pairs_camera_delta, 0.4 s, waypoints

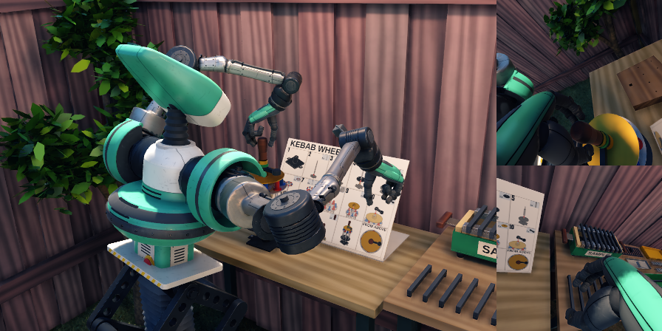R 333 85 1374, -3 87 50, 92 -17 34, 34, tips 15 22 124, 24 71 126, 6 71 126, -10 40 66, -22 39 59. L 44 -73 1677, 5 93 36, 95 7 -32, 39, tips 15 -20 124, 23 -74 125, 6 -74 125, -10 -40 66, -22 -39 60. Base. Camera 888, -5 -93 -36

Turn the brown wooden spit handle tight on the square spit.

R: position x=+0 y=+0 z=+1 rotation rx=-0.1 ry=+0.0 rz=+0.0 grip=-1 thumb thumb_x=+0 thumb_y=+1 thumb_z=+0 ring ring_x=+0 ring_y=+0 ring_z=-1 little little_x=+1 little_y=+1 little_z=-1 | L: position x=+1 y=-1 z=+1 rotation rx=+0.0 ry=+2.0 rz=+0.9 grip=-10 thumb thumb_x=+0 thumb_y=-5 thumb_z=+0 index index_x=+0 index_y=+4 index_z=+0 middle middle_x=+0 middle_y=+5 middle_z=+0 ring ring_x=+0 ring_y=+0 ring_z=+0 little little_x=+0 little_y=+0 little_z=+0 | base forward=+0 left=+0 turn_left=+0.0
